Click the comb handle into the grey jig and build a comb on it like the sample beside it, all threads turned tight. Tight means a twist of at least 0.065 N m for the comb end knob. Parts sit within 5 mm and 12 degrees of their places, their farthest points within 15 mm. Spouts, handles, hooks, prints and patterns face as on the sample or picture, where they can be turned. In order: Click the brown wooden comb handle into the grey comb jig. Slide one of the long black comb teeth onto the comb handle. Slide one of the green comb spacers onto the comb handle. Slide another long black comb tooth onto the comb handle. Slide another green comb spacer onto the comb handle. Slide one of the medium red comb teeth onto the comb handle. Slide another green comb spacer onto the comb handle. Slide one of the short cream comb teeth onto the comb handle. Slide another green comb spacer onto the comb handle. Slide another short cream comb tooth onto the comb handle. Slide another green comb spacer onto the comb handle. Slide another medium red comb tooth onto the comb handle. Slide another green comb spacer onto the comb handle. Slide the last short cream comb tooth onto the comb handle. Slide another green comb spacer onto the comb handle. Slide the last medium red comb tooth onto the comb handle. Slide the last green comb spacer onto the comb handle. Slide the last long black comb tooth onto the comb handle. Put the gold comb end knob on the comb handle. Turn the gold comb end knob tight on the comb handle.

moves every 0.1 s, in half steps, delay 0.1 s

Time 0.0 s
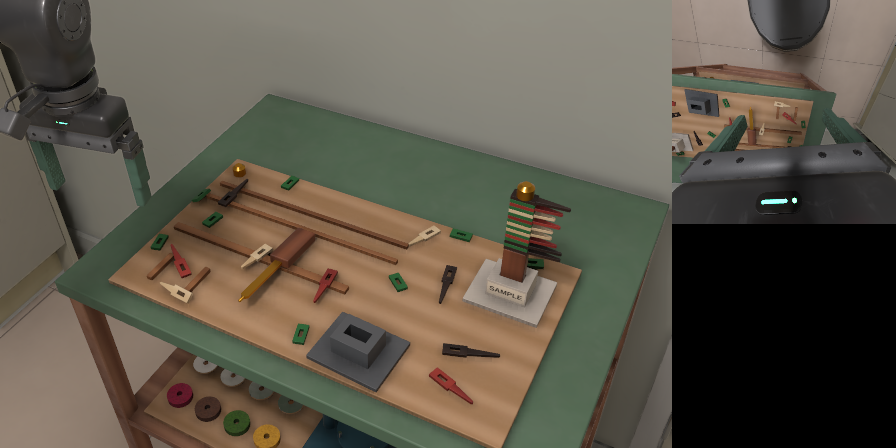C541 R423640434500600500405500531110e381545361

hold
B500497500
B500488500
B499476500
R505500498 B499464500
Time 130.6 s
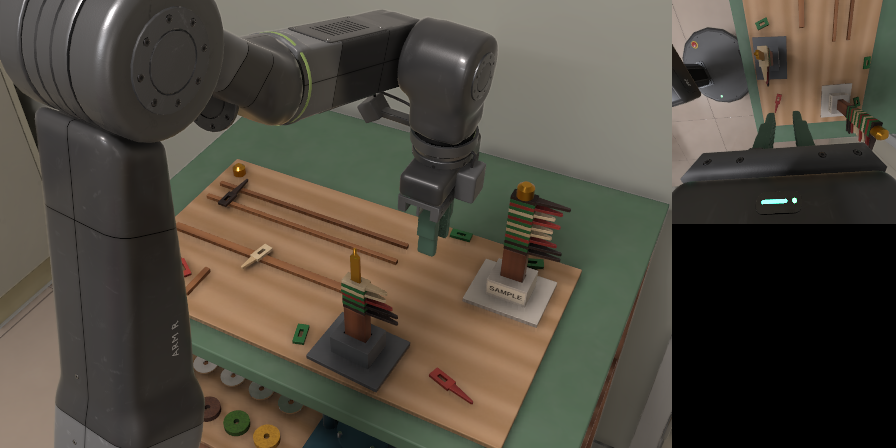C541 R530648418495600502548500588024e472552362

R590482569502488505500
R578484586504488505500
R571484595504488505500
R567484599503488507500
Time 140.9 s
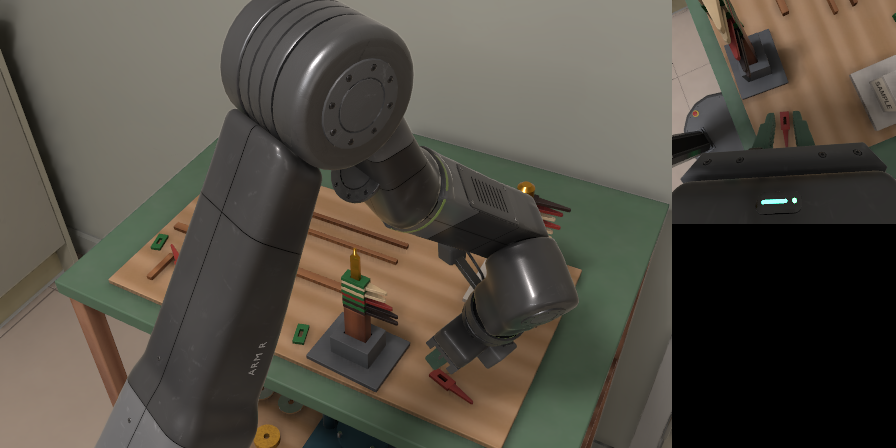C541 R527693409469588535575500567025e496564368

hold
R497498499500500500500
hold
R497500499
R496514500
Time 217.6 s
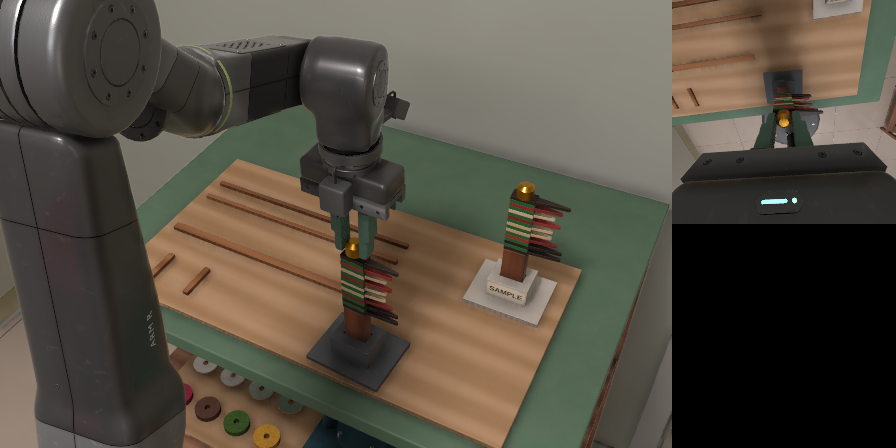C541 R500654421500600500577500437022e457548355

R500498500500610500500
R499498498500610500500
R499498498500610500500
R499498498500610500500
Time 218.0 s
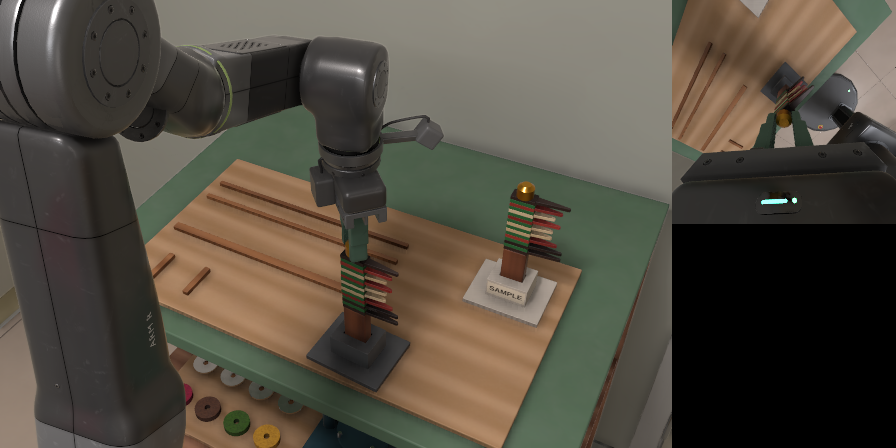C541 R500654421500600500505500400022e457548355

R499498498500612500500
R499498498500612500500
R499498498500610500506
R499498498500610500500
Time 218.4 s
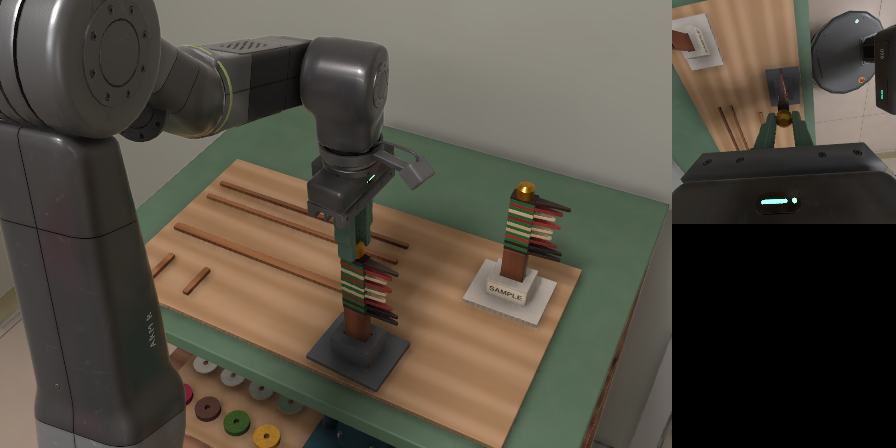C541 R500654421500600500428500430022e457548355

R499498498500612500500
R499500498500612500500
R499500498500612500500
R499500498500610500500
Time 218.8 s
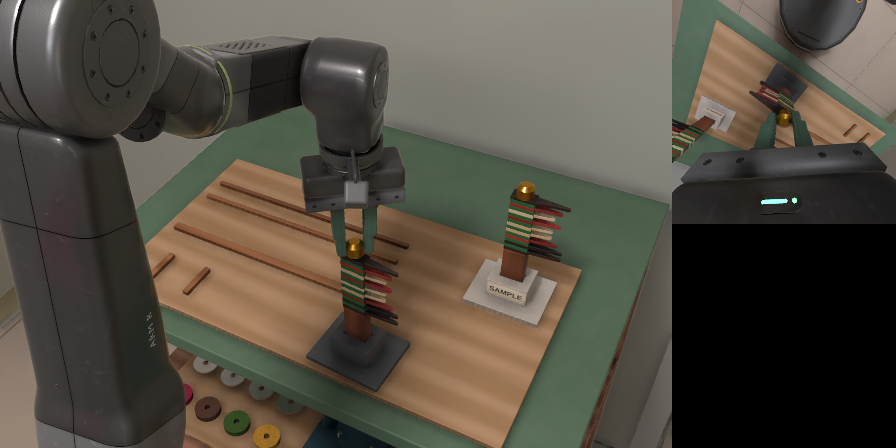C541 R500654421500600500400500508022e457548355

R499500498500610500500
R499500498500612500500
R499500498500612500500
R497500499500610500500
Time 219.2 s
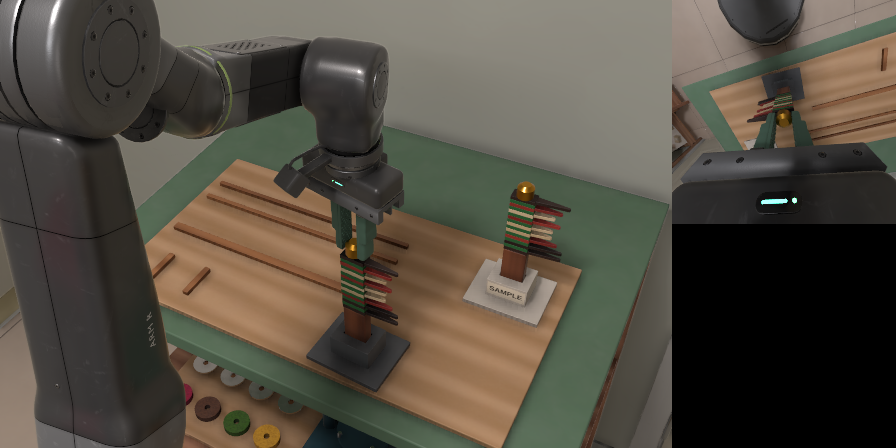C541 R500654421500600500440500580022e457548355

R497500499500610500500
R499500498500612500500
R499500498500612500500
R499500498500612500500
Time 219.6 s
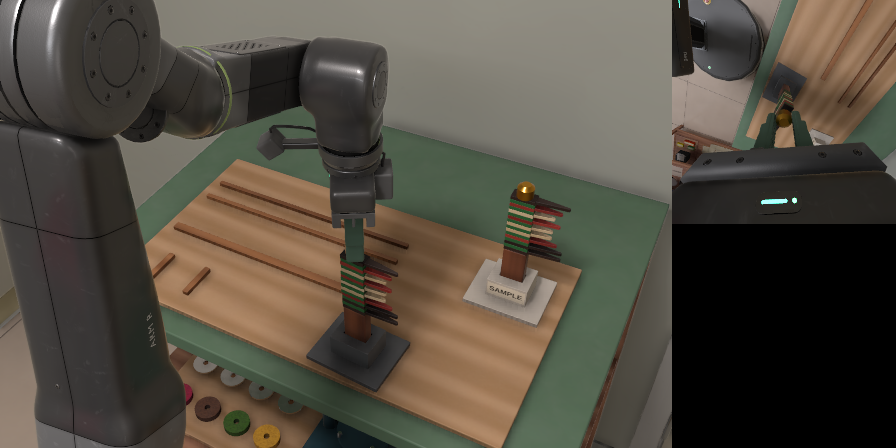C541 R500654421500600500531500595022e457548355

R497500499500612500500
R497500499500610500500
R499500498500610500500
R499500498500612500500
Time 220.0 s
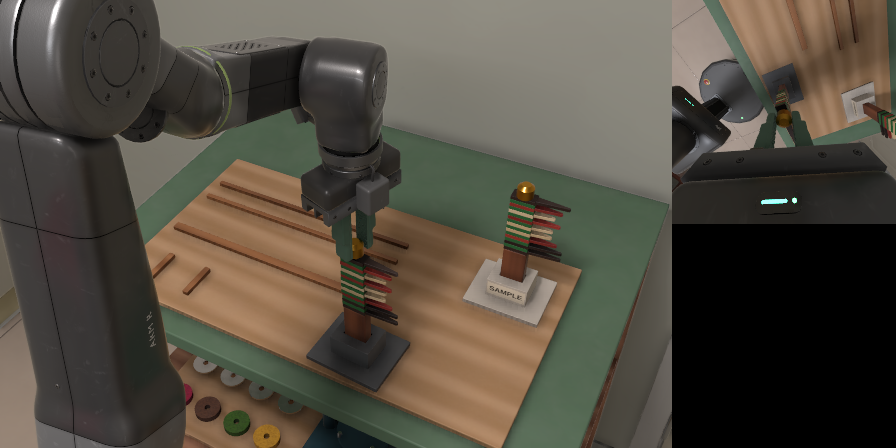C541 R500654421500600500587500549022e457548355

R497500499500612500500
R498500501500586500500
R500500500500540500500
hold
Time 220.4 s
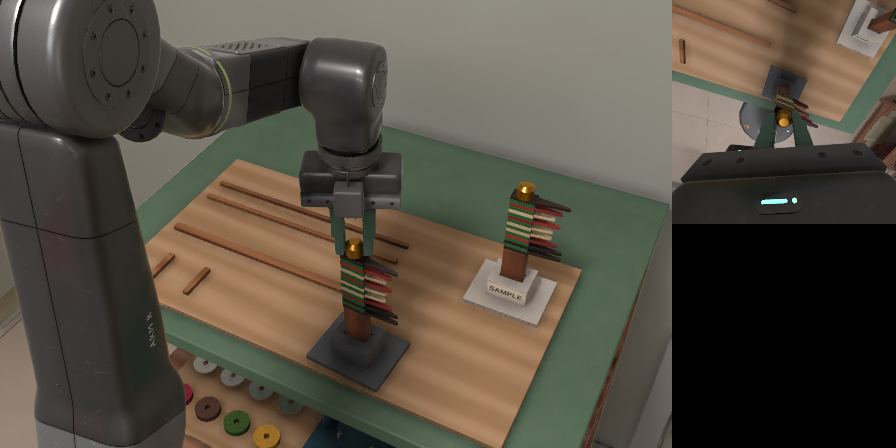C541 R500655421500600500598500481022e457548355

hold
R499500498500500500510
R499500498500500500506
hold
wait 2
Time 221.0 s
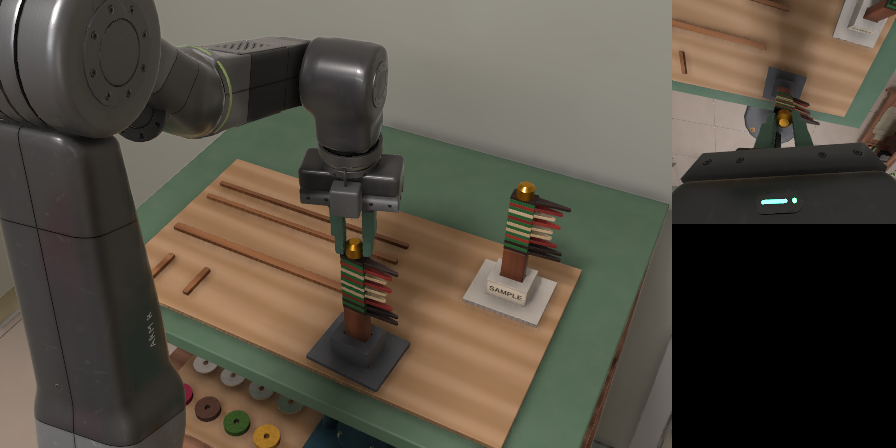C541 R500655421500600500598500480028e457548355

hold
R500498500500492500500
R498498501500454500500
R497498499500412500500
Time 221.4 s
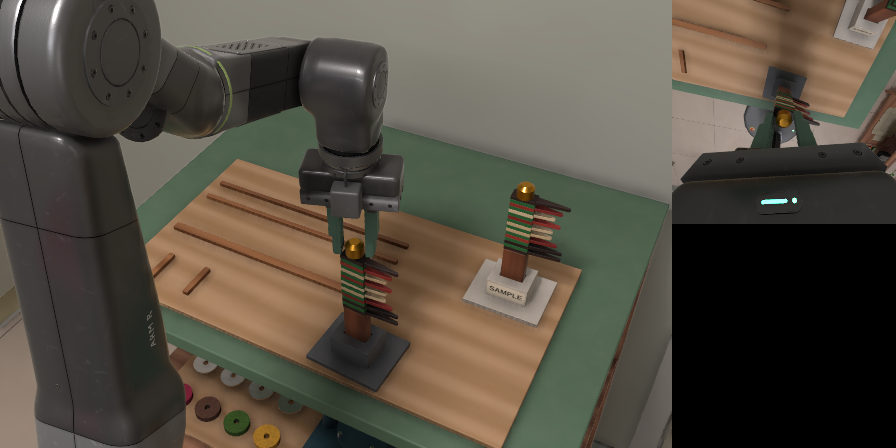C541 R500655421500600500599500487028e457548355

R499498498500392500500
R499498498500388500500
R499500498501388502500
R499500498501388502500
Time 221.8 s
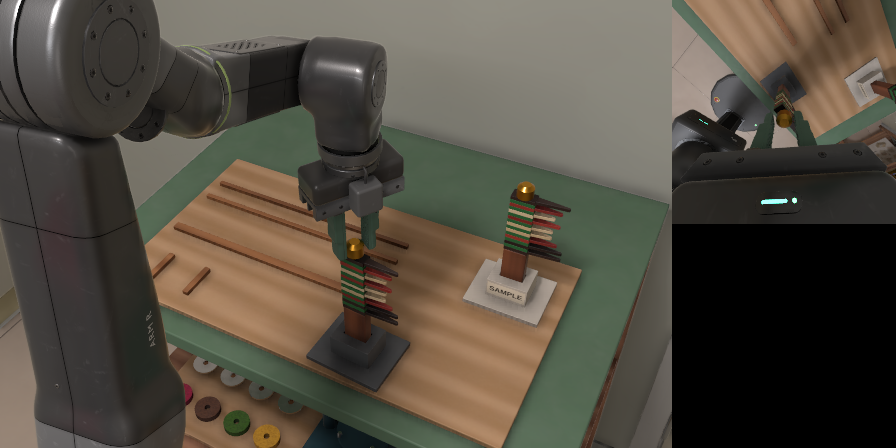C541 R500654421500600500578500563028e457548355

R500498500500390500500
R500498500500390500500
R499500498500388500500
R499500498500388500500
